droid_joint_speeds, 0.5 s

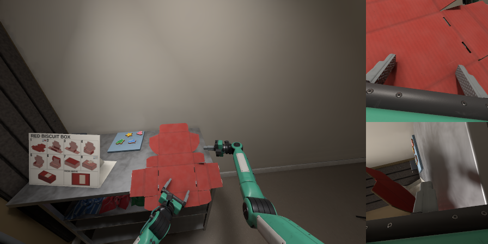R joints 38 11 10 51 78 -81 3, 772 -239 927, 40 89 -23, -10 -21 -97, 0. L joints -1 11 -41 105 -27 -26 18, 537 -27 873, 86 -45 -24, -50 -81 -29, 108. Torso joints 730. Base. Camera 142 -10 1544, 85 -9 -52, -11 -99 0

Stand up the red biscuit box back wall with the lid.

[-0.03, -0.13, -0.06, 0.10, -0.07, 0.11, 0.07, 1.00, 0.13, 0.08, -0.10, 0.06, 0.32, -0.29, -0.03, 0.02, 0.000, 0.000, 0.000, 0.000]
